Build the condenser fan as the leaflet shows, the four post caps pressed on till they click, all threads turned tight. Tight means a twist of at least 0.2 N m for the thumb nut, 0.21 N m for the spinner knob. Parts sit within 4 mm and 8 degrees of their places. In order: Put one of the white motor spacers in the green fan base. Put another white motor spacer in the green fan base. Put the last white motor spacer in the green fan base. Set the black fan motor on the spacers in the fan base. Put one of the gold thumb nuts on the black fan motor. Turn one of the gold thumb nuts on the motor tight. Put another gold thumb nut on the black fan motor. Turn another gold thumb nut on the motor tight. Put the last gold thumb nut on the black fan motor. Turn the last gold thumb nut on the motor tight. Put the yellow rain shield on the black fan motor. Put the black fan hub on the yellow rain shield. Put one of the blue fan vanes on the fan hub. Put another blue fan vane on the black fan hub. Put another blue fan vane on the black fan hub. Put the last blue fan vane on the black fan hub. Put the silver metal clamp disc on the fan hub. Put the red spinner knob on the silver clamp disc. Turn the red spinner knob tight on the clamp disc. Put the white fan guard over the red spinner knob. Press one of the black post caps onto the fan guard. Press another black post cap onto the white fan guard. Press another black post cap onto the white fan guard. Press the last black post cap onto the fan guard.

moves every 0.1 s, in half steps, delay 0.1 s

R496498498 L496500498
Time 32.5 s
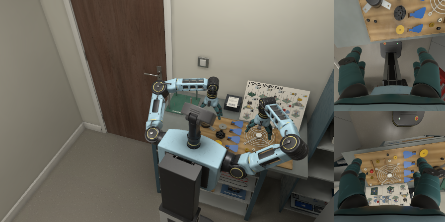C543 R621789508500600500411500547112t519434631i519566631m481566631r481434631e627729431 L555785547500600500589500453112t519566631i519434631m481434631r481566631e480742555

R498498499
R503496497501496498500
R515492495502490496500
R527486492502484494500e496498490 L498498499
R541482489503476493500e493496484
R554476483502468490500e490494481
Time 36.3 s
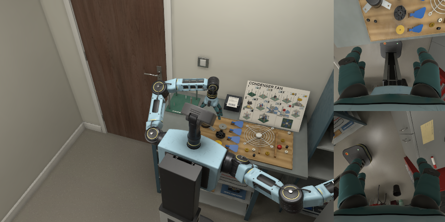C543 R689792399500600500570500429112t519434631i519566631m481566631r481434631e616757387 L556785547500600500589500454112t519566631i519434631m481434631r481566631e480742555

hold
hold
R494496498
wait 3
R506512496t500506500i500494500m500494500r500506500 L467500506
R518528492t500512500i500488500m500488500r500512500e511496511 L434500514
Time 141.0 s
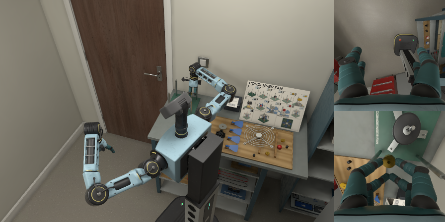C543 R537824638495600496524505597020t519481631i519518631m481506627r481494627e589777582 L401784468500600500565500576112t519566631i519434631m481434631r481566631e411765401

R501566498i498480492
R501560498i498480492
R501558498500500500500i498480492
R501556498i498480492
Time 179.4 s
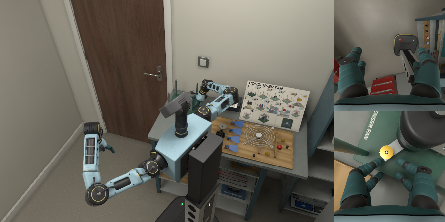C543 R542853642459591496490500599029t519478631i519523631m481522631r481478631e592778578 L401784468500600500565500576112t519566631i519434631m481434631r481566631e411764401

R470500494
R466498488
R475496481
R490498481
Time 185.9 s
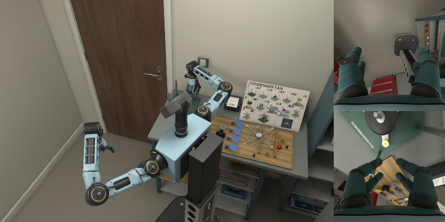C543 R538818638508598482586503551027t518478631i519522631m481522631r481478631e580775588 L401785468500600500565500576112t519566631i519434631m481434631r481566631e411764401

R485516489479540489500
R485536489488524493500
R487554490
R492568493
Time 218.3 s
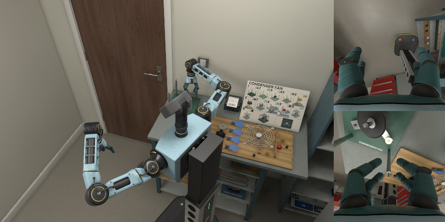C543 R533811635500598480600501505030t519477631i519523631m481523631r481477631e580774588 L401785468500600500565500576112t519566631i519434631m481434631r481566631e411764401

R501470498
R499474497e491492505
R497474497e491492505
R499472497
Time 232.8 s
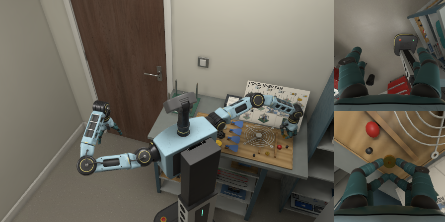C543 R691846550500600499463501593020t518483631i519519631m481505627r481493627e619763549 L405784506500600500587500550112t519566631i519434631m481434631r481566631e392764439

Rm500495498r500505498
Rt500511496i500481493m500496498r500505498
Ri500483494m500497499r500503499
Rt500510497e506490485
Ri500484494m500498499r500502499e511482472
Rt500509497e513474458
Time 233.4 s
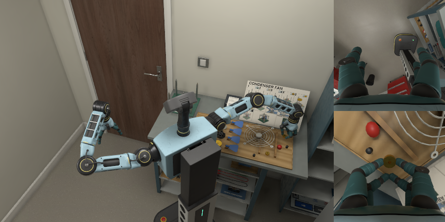C543 R691846551500600499463501593020t518483631i519519631m481506627r481493628e620762547 L405784506500600500587500550112t519566631i519434631m481434631r481566631e392764439

Ri500485494m500498499r500502499e514478456
Ri500485495m500499499r500501499e514482454
Re513486453
Rt500509497e513490451
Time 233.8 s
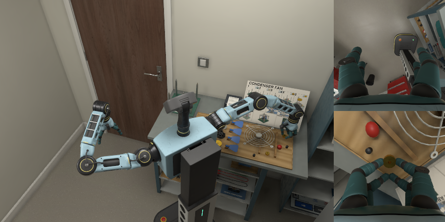C543 R691846551500600499463501593020t518482631i519519631m481506627r481492628e622758540 L405784506500600500587500550112t519566631i519434631m481434631r481566631e392764439

Re514496450
Rt500510497i499483494m500497499r500503499e514500450
Re513504447
R499498497e513508447
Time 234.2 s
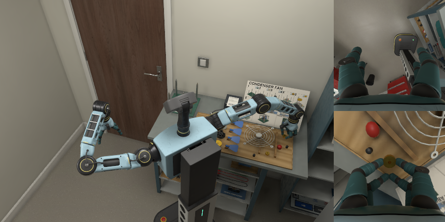C543 R691845551500600499463501593020t518482631i519519631m481506627r481492627e624758531 L405784506500600500587500550112t519566631i519434631m481434631r481566631e392764439

Re512514449
Re510518448
Rt500509497i499484494m500498499r500502499e508522449
Re510530450
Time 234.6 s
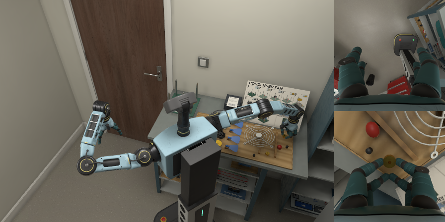C543 R691845550500600499463501593020t518482631i519519631m481506627r481492627e626761523 L405784506500600500587500550112t519566631i519434631m481434631r481566631e392764439

Ri499485494m500499499e510536454
Re508540458
Re507544462
Re504550463
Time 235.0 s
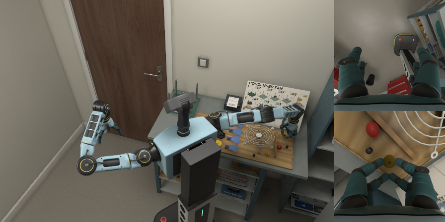C543 R691845551500600500463500593020t519482631i519519631m481506627r481492627e627767515 L405784506500600500587500550112t519566631i519434631m481434631r481566631e392764439

Ri499484494m500497499e501552466
R490494503500496500500e498542467
R473484513500492500500
R448466526500484500500
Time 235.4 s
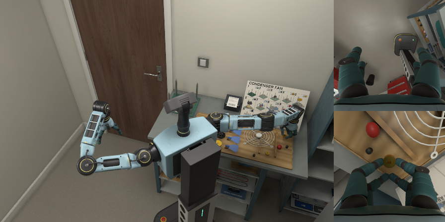C543 R690845551500600500462500592020t519482631i519519631m481506627r481493627e627773510 L405784506500600500587500550112t519566631i519434631m481434631r481566631e392764439

R423448540500472500500
R402436551499462502500
R390430557501452503500e488458465
R388428558500446504500
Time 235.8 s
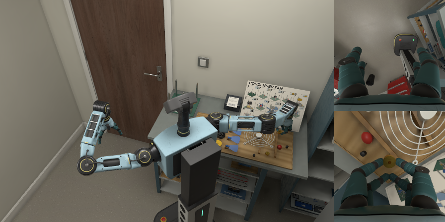C543 R678837558501600499448501585020t519482631i519519631m481506627r481492627e626766503 L405784506500600500587500550112t519566631i519434631m481434631r481566631e392764440

R390430559500442504500
R390432557498440504500e493478491
R390432557498438504500e497486501
R390430557498438504500i499484494e501492509
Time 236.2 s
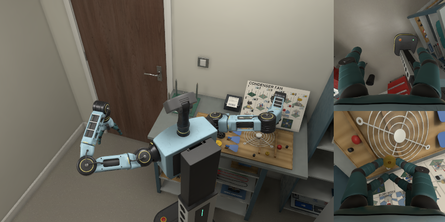C543 R660825567500600499423501564020t519482631i519519631m481506627r481492627e624762500 L405784506500600500587500550112t519566631i519434631m481434631r481566631e392764439

R390430559498440504500i499484494
R388430558498444504500i499484494
R388430558498448504500i499484494
R396436553498458504500i499484494
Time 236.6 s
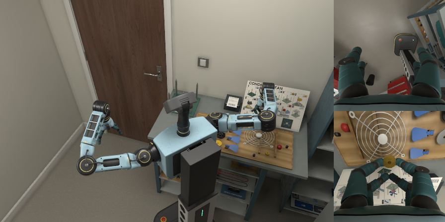C543 R642814577500600499407501536020t519482631i519519631m481506627r481492627e625759504 L405784506500600500587500550112t519566631i519434631m481434631r481566631e392764439

R415448545498468504500i499484494
R438464531500480504500i499484494
R465480516i498484494
Ri498484494
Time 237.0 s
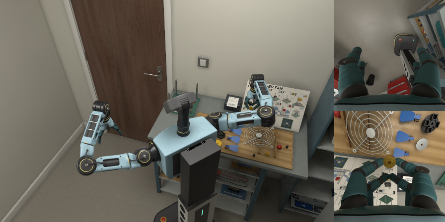C543 R629806584500600498402500519020t519482631i519519631m481506627r481492627e625757509 L405785506500600500587500550112t519566631i519434631m481434631r481566631e392764439

Ri498484494
Ri498484494
Ri498484494
Ri498484494
Ri498484494 B506503505
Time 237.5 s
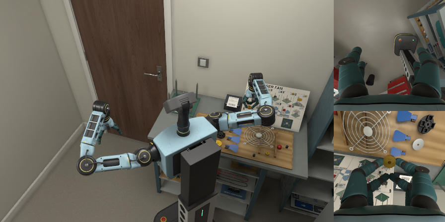C543 R628805584499600498402499518020t519482631i519519631m481506627r481492627e625757509 L405784506500600500587500550112t519566631i519434631m481434631r481566631e392764439

Ri498484494 B516509514
Ri498484494 B528515525
Ri498484494 B538521534
Ri498484494 B546526541
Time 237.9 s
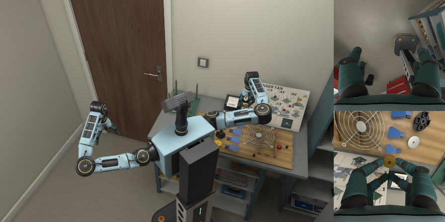C543 R616805594498600499401498513020t519482631i519519631m481506627r481492627e612757523 L397784504499600500584500554112t519566631i519434631m481434631r481566631e384764437

Ri498484494 B552530546
Ri498484494 B555532550
Ri498484494 B556532551
Ri498484494 B554531549
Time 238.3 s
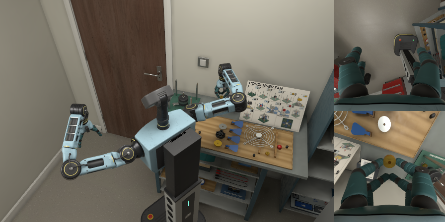C543 R574805620499600498400499499020t519482631i519519631m481506627r481492627e581757548 L369785501500600500576500566112t519566631i519434631m481434631r481566631e367764431

Ri498484494 B549528544
Ri498484494 B542524538
Ri498484494 B534519530
Ri498484494 B524513521
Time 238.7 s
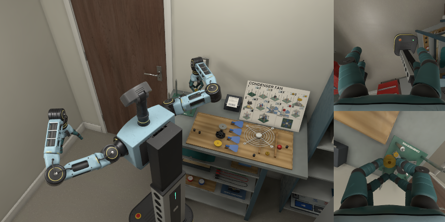C543 R534805637500600498401499487020t519482631i519519631m481506627r481492627e553757565 L346785493500600500567500574112t519566631i519434631m481434631r481566631e355764425

Ri498484494 B512506511
Ri498484494
Ri498484494
Ri498484494
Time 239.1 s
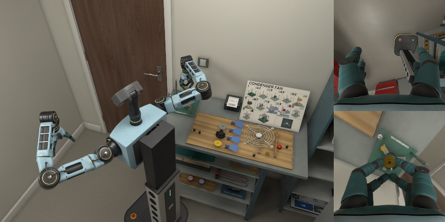C543 R526805640500600498401499484020t519482631i519519631m481506627r481492627e549757568 L342785491500600500565500576112t519566631i519434631m481434631r481566631e353764423

Ri498484494
Ri498484494
Ri498484494
Ri498484494
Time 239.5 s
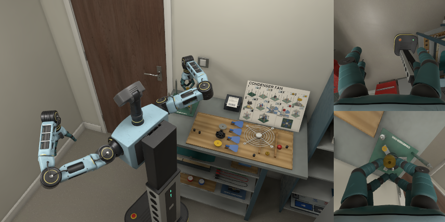C543 R526805640499600498401499484020t519482631i519519631m481506627r481492627e549757568 L342785491500600500565500576112t519566631i519434631m481434631r481566631e353764424

Ri498484494
Ri498484494
Ri498484494
Ri497484494
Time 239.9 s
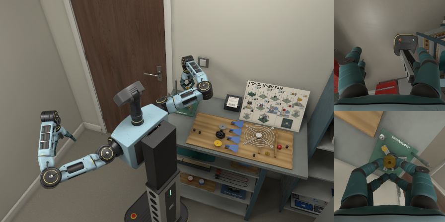C543 R526805640499600498401499484020t519482631i519519631m481506627r481492627e549757568 L343784491500600500565500576112t519566631i519434631m481434631r481566631e353764424

Ri497484494
Ri497484494
R502506512i497484494
R501516530i497484494
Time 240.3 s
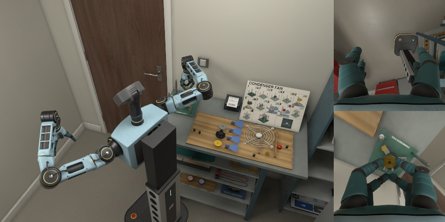C543 R526805640499600498401499484020t519482631i519519631m481506627r481492627e548757569 L342784491500600500565500576112t519566631i519434631m481434631r481566631e353764424

R500534563i497484494
R499552592i497484494
R500570612i497484494
R499582618i497484494
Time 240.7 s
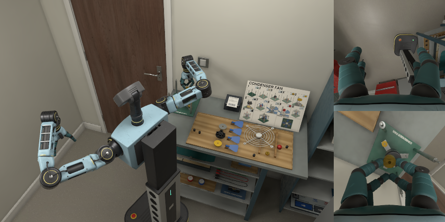C543 R526811651499600497401498484020t519482631i519519631m481506627r481492627e545760581 L342784491500600500565500576112t519566631i519434631m481434631r481566631e353764424

R498592610i497484494
R500596595503498497500i497484494
R502598574i497484494
R501598556i497484494
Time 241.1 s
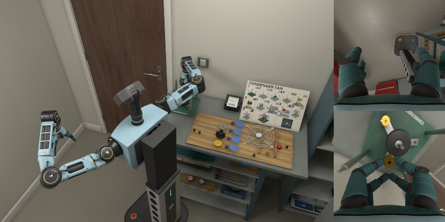C543 R526826669499600496401498483020t519482631i519519631m481506627r481492627e537766596 L342784491500600500565500576112t519566631i519434631m481434631r481566631e353764424

R500590537i497484494
R501578520i497484494
R501554509i497484494
R501528503i497484494
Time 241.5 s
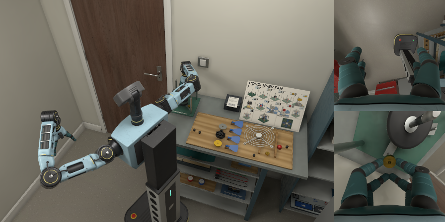C543 R526841675500600497401499483020t519482631i519519631m481506627r481492627e532770602 L342784491500600500565500576112t519566631i519434631m481434631r481566631e353764424

R501510498i497484494
Ri497484494
Ri497484494
R501498498i497484494
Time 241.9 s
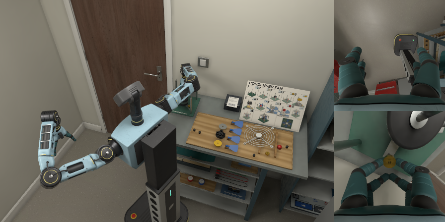C543 R526844675500600498401499483020t519482631i519519631m481506627r481492627e532771602 L342784491500600500565500576112t519566631i519434631m481434631r481566631e353764424

Ri497484494
Ri497484494
Ri497484494
Ri497484494
Ri497484494
R501500498i497484494
R501508498i497484494
R501516498498502499500i497484494
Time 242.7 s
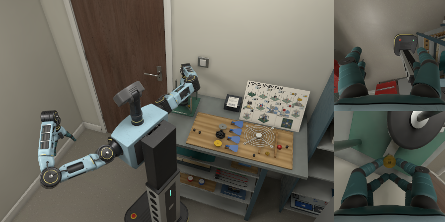C543 R526844676500600498401500483020t519482631i519519631m481506627r481492627e532771603 L342784491500600500565500576112t519566631i519434631m481434631r481566631e353764424

R501520498i497484494
R501520498i496484494
R501518498i496484494
R502514496i496484494
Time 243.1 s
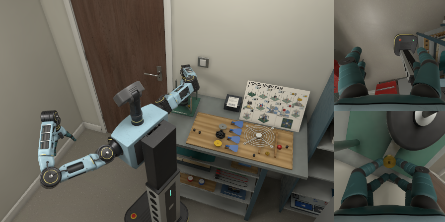C543 R526848676500600497401500484020t519482631i519519631m481506627r481492627e531772604 L342784491500600500565500576112t519566631i519434631m481434631r481566631e353764424

R502512496i496484494
R500510496i496484494
R499506497i496484494
Ri496484494
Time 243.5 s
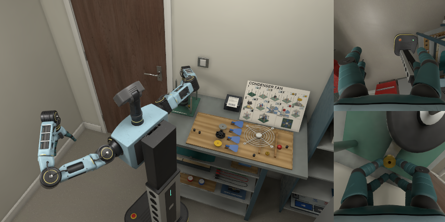C543 R526850676500600497401500484020t519482631i519519631m481506627r481492627e531772604 L342784491500600500565500576112t519566631i519434631m481434631r481566631e353764424

Ri496484494
Ri496484494
Ri496484494
Ri496484494
R501500498i496484494
R501506498i497485495
R502508496t500505499i498493498m500499500r500501500
Rt500499500i500501500m500501500r500499500
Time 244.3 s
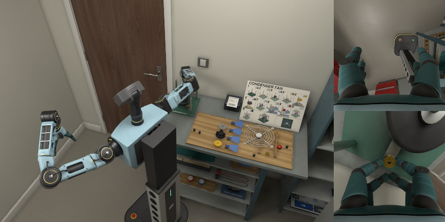C543 R526851676500600497401500484021t519482631i519519631m481506627r481492627e530773604 L342784491500600500565500576112t519566631i519434631m481434631r481566631e353764424

Rt500497500i500502500m500502500r500498500
Rt500495500i500504500m500504500r500496500
Ri500504500m500504500r500496500
Rt500498500m500504500r500496500
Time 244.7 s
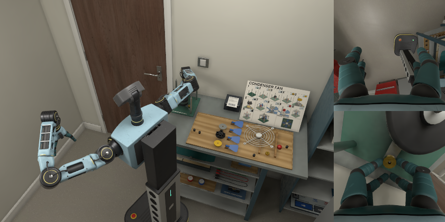C543 R526851676500600497401500484027t519479631i519522631m481508627r481490627e530773604 L342785491500600500565500576112t519566631i519434631m481434631r481566631e353764424

Ri500500499m500509502r500493502
Ri500499500m500509503r500492503
R501498498502506501500t500498500i500501500m500511503r500490503
R501500498502516501500i500501500m500509502r500492502
